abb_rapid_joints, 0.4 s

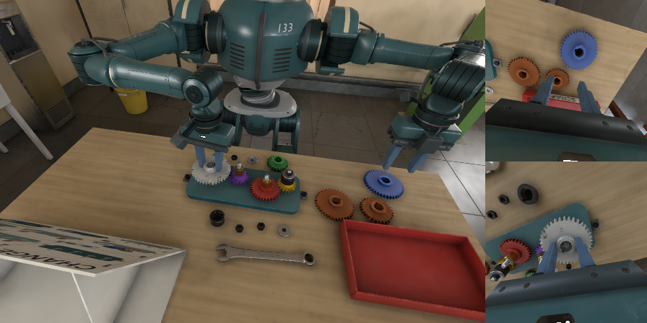R joints 89 30 -87 107 -90 93 86, 416 -80 83, 0 0 -100, -16 -99 0, 35. L joints 86 80 -76 116 -86 99 -144, 373 369 121, 0 0 -100, 1 100 0, 46. Torso joints 356. Base. Camera 822 56 502, -71 -10 -69, -16 99 3
T_ROB_R: MoveAbsJ [88.7,30.0,-86.7,106.8,-90.1,93.0,86.1], vmax, fine, tool0;
T_ROB_R: g_MoveTo 34.9;
T_ROB_L: MoveAbsJ [85.8,79.9,-76.2,116.4,-86.2,99.2,-143.5], vmax, fine, tool0;
T_ROB_L: g_MoveTo 46.1;
Set_torso [356.0];
Set_base [0.0,0.0,0.0];

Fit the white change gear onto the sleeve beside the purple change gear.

T_ROB_R: MoveAbsJ [88.5,30.1,-86.8,106.9,-90.3,92.8,86.6], vmax, fine, tool0;
T_ROB_R: g_MoveTo 24.8;
T_ROB_L: MoveAbsJ [85.8,79.9,-76.2,116.5,-86.2,99.1,-143.5], vmax, fine, tool0;
Set_base [-0.2,0.1,0.0];
